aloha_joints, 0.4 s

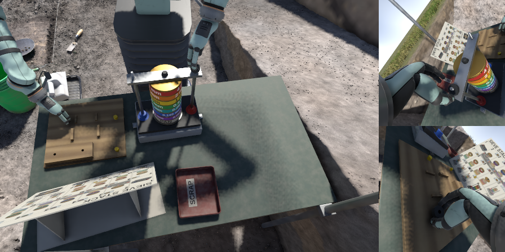R joints 28 74 -59 90 117 -27 -47, 415 -365 744, 0 0 -100, 67 74 0, 33, tips 13 18 104, 18 62 105, 3 63 105. L joints 79 76 -57 135 95 -83 81, 414 150 1074, 0 0 -100, -90 43 0, 42, tips 13 -12 104, 18 -67 105, 3 -67 105. Torso joints 268. Base. Camera 900 89 1587, -46 6 -89, 4 100 4
[1.379, 1.329, -1.003, 2.364, 1.653, -1.457, 1.418, 0.52, 0.013, -0.012, 0.104, 0.018, -0.067, 0.105, 0.003, -0.067, 0.105, 0.490, 1.293, -1.038, 1.575, 2.042, -0.469, -0.828, 0.40, 0.013, 0.018, 0.104, 0.018, 0.062, 0.105, 0.003, 0.063, 0.105, 0.268, 0.000, 0.000, 0.000]

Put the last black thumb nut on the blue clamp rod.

[1.379, 1.328, -1.003, 2.364, 1.653, -1.458, 1.418, 0.52, 0.013, -0.012, 0.104, 0.018, -0.066, 0.105, 0.003, -0.067, 0.105, 0.491, 1.292, -1.040, 1.573, 2.040, -0.469, -0.826, 0.26, 0.013, 0.023, 0.104, 0.018, 0.056, 0.105, 0.003, 0.056, 0.105, 0.268, 0.000, 0.000, 0.000]
